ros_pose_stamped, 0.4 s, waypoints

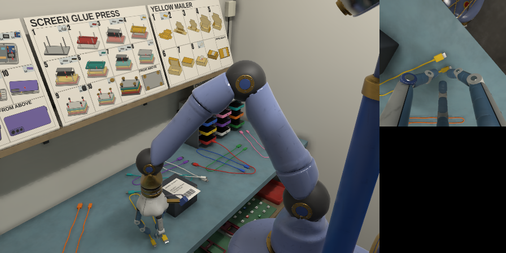R 419 200 51, 3 -2 -100, -21 98 -2, 20, tips 0 -19 146, 15 9 146, -15 9 147. Base. Camera -129 665 759, 59 -67 -45, -75 -66 0
pose: {position: {x: 0.4192, y: 0.2000, z: 0.0505}, orientation: {x: -0.105, y: 0.994, z: -0.010, w: 0.013}}
gripper: {position: 0.0199}
thumb: {thumb_x: 0.0000, thumb_y: -0.0186, thumb_z: 0.1465}
index: {index_x: 0.0152, index_y: 0.0086, index_z: 0.1463}
middle: {middle_x: -0.0153, middle_y: 0.0090, middle_z: 0.1466}
base: {forward: 0.0000, left: 0.0000, turn_left: 0.000}

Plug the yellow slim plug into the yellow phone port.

pose: {position: {x: 0.4199, y: 0.2053, z: 0.0206}, orientation: {x: -0.062, y: 0.998, z: -0.009, w: 0.014}}
gripper: {position: 0.0205}
thumb: {thumb_x: 0.0000, thumb_y: -0.0185, thumb_z: 0.1465}
index: {index_x: 0.0162, index_y: 0.0086, index_z: 0.1463}
middle: {middle_x: -0.0146, middle_y: 0.0083, middle_z: 0.1465}
base: {forward: 0.0000, left: 0.0002, turn_left: 0.000}
